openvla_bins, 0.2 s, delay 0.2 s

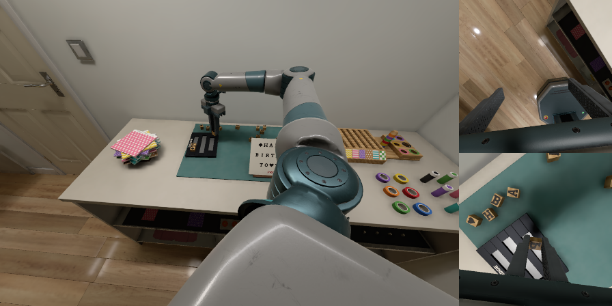R -79 -121 834, 0 69 72, 70 51 -49, 23. L -556 200 263, 0 70 72, 57 -59 57, 128. Base. Head -55 46. Camera 592, 0 -70 -72

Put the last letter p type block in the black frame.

103 136 127 128 99 97 34 128 128 128 128 128 128 255 128 128 128 128 128
